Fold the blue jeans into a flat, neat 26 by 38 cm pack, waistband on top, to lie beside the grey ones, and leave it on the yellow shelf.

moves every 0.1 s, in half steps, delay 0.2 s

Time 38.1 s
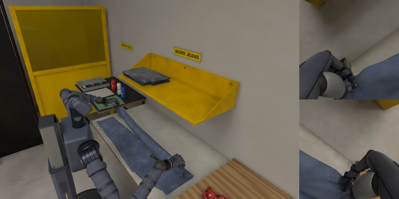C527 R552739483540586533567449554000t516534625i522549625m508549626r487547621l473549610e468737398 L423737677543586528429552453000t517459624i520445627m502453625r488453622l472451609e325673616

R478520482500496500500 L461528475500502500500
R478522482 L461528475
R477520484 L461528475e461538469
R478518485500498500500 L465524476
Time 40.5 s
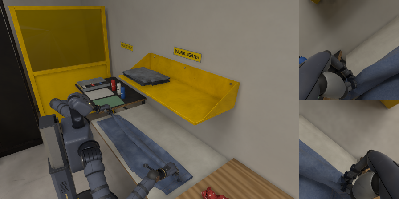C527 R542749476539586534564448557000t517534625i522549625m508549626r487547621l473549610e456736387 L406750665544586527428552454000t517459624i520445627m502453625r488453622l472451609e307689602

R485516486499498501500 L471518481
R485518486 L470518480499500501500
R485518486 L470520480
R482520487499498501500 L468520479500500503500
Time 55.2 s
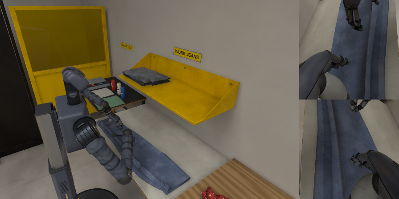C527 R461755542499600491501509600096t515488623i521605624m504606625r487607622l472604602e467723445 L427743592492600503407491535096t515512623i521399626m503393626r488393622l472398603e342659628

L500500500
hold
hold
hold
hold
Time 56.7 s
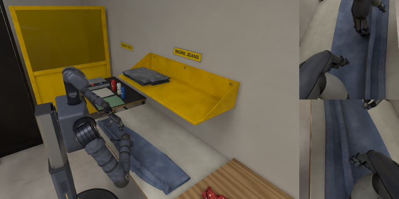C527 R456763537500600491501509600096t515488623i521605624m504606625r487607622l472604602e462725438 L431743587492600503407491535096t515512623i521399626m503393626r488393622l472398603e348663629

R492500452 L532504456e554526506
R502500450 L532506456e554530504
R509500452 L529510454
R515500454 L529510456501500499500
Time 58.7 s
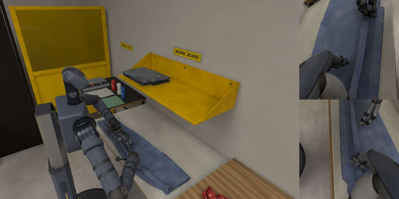C527 R474763492500600492495508600096t515488623i521605624m504606625r487607622l472604602e467696396 L451762554492600503407491535096t515512623i521399626m503393626r488393622l472398603e384691623

R535500465500494500500 L446500499
R536500467500494500500 L451500515
R537500469500494500500 L454500526
R537500469499494499500 L457500534
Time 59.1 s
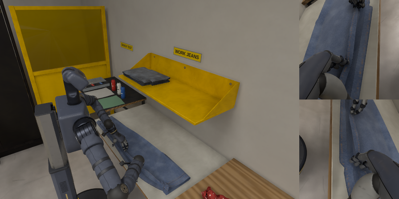C527 R482763484501600492491508599096t515488623i521605624m504606625r487607622l472604602e468689392 L441763552492600503407492535096t515512623i521399626m503393626r488393622l472398603e377693623

R534500472500494500500 L463500537
R523500481500496500500 L478500523
L493500507
hold
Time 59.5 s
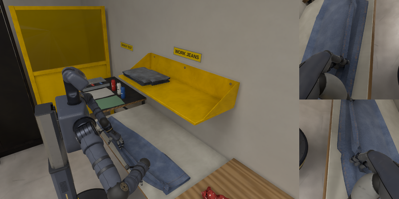C527 R490763478501600492486508599096t515488623i521605624m504606625r487607621l472604602e469685390 L432763558493600503407492535096t515512623i521399626m504393626r488393622l472398603e366687626

hold
hold
hold
hold
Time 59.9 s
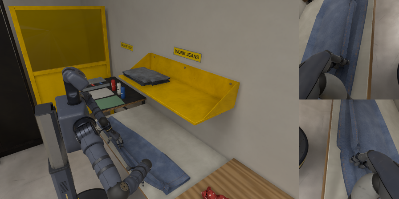C527 R491763477501600492485508599096t515488623i521605624m504606625r487607621l472604602e469684390 L431763559492600503407492535096t515512623i521399626m504393626r488393622l472398603e365686626

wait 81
R503492500500502500500t500514502i500487502m500492500r500491500l501494503 L501492501500496500500t500492502i500505500m500509500r500508500l500508504
R504480501500506500500t500517502i500484502m500488500r500488500l501491505 L504480501500492500500t500488502i500509500m500512500r500512500l500511505
R507468501500512500500t500515501i500486501m500488500r500488500 L507468501500488500500t500487501m500511500r500511500l500511504
R510462498501516501500t500510500i500490500m500488500r500488500l500493503 L510462501499484499500t500491500i500504498m500511500r500511500l500510502e507490504
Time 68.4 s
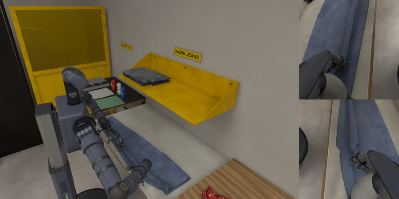C527 R491762477501600492486508599090t515495624i521598626m504602625r487601622l472601604e469684389 L431762559492600503406492533092t515508624i521404627m504399626r488398622l472403606e365686626

R516466501503524500500t500510500i500491500m500488500r500488500l500492503 L514466499500474497500i500506499m500512500r500511500l500513501
R520474502503530500500t500512500i500490500m500488500r500488500l500491502 L521474498501468496500i500510499m500512499r500511500l500506500
R521486503503530500500i500492500m500489500r500489500l500487501 L524486495500466497500t500498498i500511500m500512500r500511500l500505500
R523496502504530498500t500506499i500498499m500498499r500494500l500492500 L524496495500464497500t500492499i500506500m500505500r500505500
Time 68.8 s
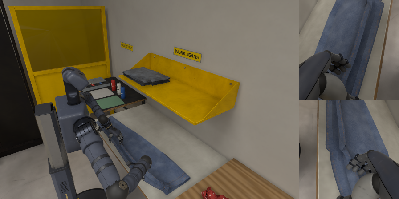C527 R494755477500600493501507600059t515511625i521583626m504586625r487585622l472590609e469680387 L434755559493600502402493518068t515496626i521412626m504414626r488413622l472419609e366685627

R523502502504532498500t500499500i500498500m500497500l500499500 L525502493501464496500t500490500i500505500m500504500r500505500
R524502503503532500500t500503499i500495499r500499500l500498500 L527502492501464496500t500494500i500501500m500501500
R526502505503532500500t501512498i499490499m500495500l500498500 L528502490501464496500t501494500i500505500m500504500
R527504503503532497500t500502500i500498500m500499500 L526504489501466496500t500498500i500502500m500501500
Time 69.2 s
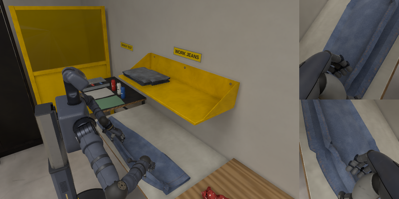C527 R499754478499600496525504597046t515517624i521577626m504579625r487578622l472582609e468679386 L439754558496600500400496491051t515488624i521422625m504422625r488422622l472421609e370692623

R527506503503532497500t500496501i500504501m500499500 L528504488503466497500t500495500i500502500m500501500
R527506503504530498500 L529506486501466499500t501486498i500507499m500503499e544542464
R524506503503526500500 L526506486500468497500t500497500i500501500m500501500e540536466
R521506503501522499500t500499500 L522506488500474497500t500502500i500498500m500499500
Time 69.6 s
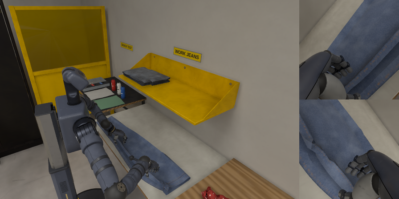C527 R504755479499600498547502588041t515519624i521575626m504576625r487577622l472579609e467682387 L445754556498600500406498465044t515483624i521425625m504424625r488423622l472421609e377703617

R516506504501516499500 L517506491501482499500
R511504502501512499500 L511504494501488499500
L506502497501494499500
R501500501
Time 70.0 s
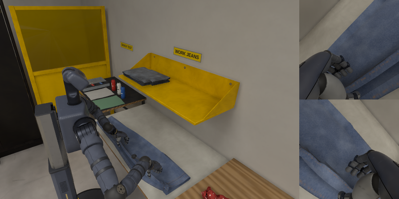C527 R509756480499600500560500580044t515518625i521576626m504576625r487577622l472579609e466686388 L450756553500600500414500450042t515482624i521424625m504424625r488423622l472421609e384709610

hold
L500500500500500500500
hold
R499504499 L500504500
R499510499 L500510500
R500516500 L500518500
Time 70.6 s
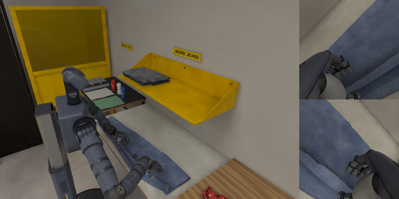C527 R509756480500600500561500579044t515518625i521576626m504576625r487577622l472579609e466687389 L450756553500600500415500448043t515482624i521424625m504424625r488423622l472421609e385710608

R500520500 L500522500
R499522499 L500522500
R497522500 L500522500
R500518500 L500518500
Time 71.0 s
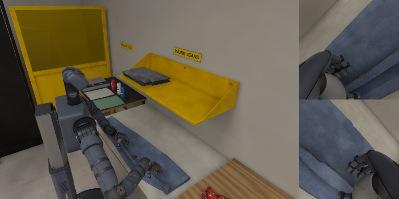C527 R509759480500600500561500579044t515518625i521576626m504576625r487577622l472579609e465688389 L450759553500600500415500448043t515482624i521424625m504424625r488423622l472421609e384711608

R500512500 L500512500
R500506500 L500506500
L500502500
hold
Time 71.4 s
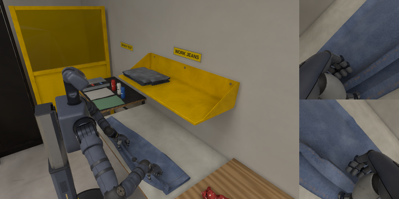C527 R509763480500600500561500579044t515518625i521576626m504576625r487577622l472579609e464690390 L451763553500600500415500448043t515482624i521424625m504424625r488423622l472421609e383712607

hold
Rt500505500i500493500m500495500r500495500l500496500 Lt500495500i500505500m500505500r500506500l500505500
hold
Rt500505500i500493500m500495500r500495500l500496500 Lm500505500r500506500l500505500
Rt500505500i500493500m500495500r500495500l500495500 Lt500497500i500504500m500505500r500506500l500505500
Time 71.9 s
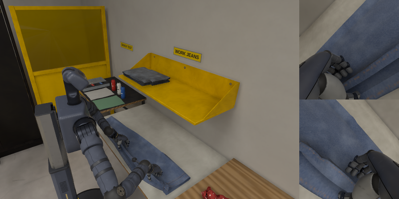C527 R509763480500600500561500579038t515520625i521573626m504573625r487574622l472577609e464691390 L451764553500600500415500448038t515480624i521427625m504427625r488426622l472424609e383712607

Rt500505500i500493500m500495500r500495500 Lt500497500i500504500m500505500r500506500l500505500
Rt500505500i500493500m500495500r500495500l500495500 Lt500497500i500504500m500505500r500506500l500505500
Rt500505500i500492499m500495500r500495500l500495500 Lt500496500i500504500m500505500r500506499l500505500
Rt500505500i500492499m500495500r500495500l500495500 Lt500496500i500504500m500505500r500506499l500505500
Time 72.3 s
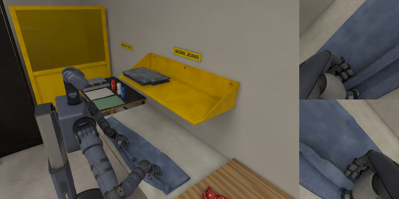C527 R509763480500600500561500579023t515526625i521563626m504566625r487567622l472571609e464691390 L451764553500600500415500448027t515475624i521432625m504434625r488435622l472431609e383712607

Rt500505500i500493500m500495500r500495500l500495500 Lt500496500i500504500m500505500r500506500l500505500
Rt500505500i500495500m500495500r500495500l500494500 Lt499496500i500504500m500505500l500505500
Rt500505500i500494500m500495500r500495500l500494500 Lt499496500i500505500m500505500r500505500l500505500
Rt500506500i500494499m500495500r500495500l500494500 Lt500496500i500505500m500505500r500505500l501506500
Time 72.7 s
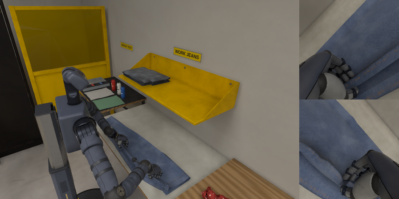C527 R509763480500600500561500579011t515532625i521555626m504561625r487562622l472565609e464690390 L451764553500600500415500448019t516471624i521437625m504439625r488441622l472436609e383712607

Rt500506500i500494499m500495500r500495500l500494500 Lt500495500i500505500m500505500r500505500l501506500
Rt500506500i500496499m500494500r500495500l500494500 Lt500495500i500505500m500505500r500505500l500506500
Rt500506499m500494499r500495500l500494500 Lt500495500i500505500m500506500r500505500l500505500
Rt500508499m500494499r500495500l501494500 Lt500495500i500505500m500506500r500505500l500505500
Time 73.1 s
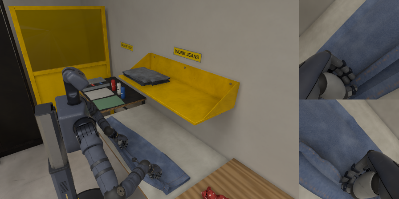C527 R509763480500600500561500579000t515538625i521549625m504554626r487555622l472556610e464690390 L451764553500600500415500448006t515465624i521444625m504446626r488448622l472445609e383712607

Rt500508499m500495500r500494500l501495500 Lt500495500i500505500m500506500l500505500
Lt500495500i500506499
Rt501505498m500500499 Lt500495500i500506498
Rt501510496i499493497m500498498 Lt500494499
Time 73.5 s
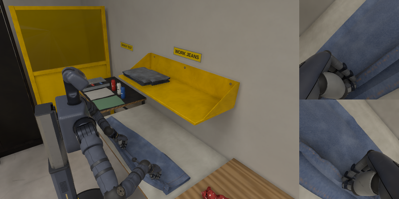C527 R509763480500600500561500579000t515541626i522550626m504548626r487548622l473550610e464690390 L451764553500600500415500448000t515460625i521449626m503452626r488453622l472451609e383712607

Rt501514495i499491497m500497498 Lt500493499
Rt501515495 Lt500495499i500502500m501502499
Lt501492497i499504499m501503498
Lt501487495i499507497m501504497
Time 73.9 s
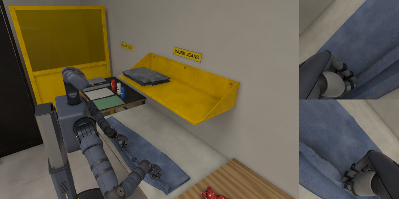C527 R509763480500600500561500579000t514543625i522550626m504549625r487547622l473549610e464690390 L451764553500600500415500448000t515459625i521449626m504452626r488453622l472451609e383712607

Lt501487495i499509497
Lm500504498
hold
hold
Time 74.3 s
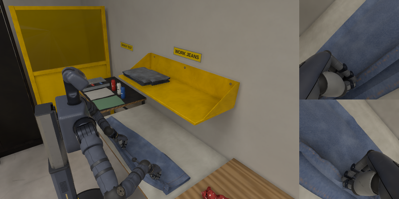C527 R509763480500600500561500579000t514543625i522550626m504549625r487547622l473549610e464690390 L451764553500600500415500448000t515457624i521449626m504453625r488453622l472451609e383712607

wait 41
R499496499501500499500 L499496499501500499500
R497490497503500497500 L496490499
R494484495504500496500 L493486496503500494500
R491482492507502495500 L491482495504500493500
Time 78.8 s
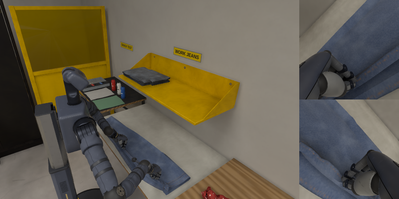C527 R509762479501600501561499579000t514543625i522550626m504549625r487547622l473549610e464690389 L450763553501600501415501448000t515457624i522450626m504453626r488453622l472451609e383712607

R488484489508502494500 L487482493505500491500e500500500
R487486488508500494500 L486486492507500490500
R484492485508500494500 L484492491507500490500
R481496485510500493500t501500500i499500500m500502500r500504500l500504500 L483498489505500491500t501500500i499500500m500497500r500496500l500496500
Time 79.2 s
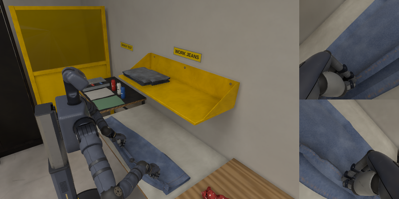C527 R507759478504600506561493579000t514543625i522550626m504549625r487547622l473549610e462686386 L448759552507600504415508448000t515457624i522450626m504453626r488453622l472451609e383712607

R481500485508500494500 L481502488505500491500t500501500
R482504487507500495500m500501500 L481504488505500491500i500500499
R482508487507500495500t501503499i499498499 L481508488504500493500t500497499
R482510487507500495500 L484508488503500494500
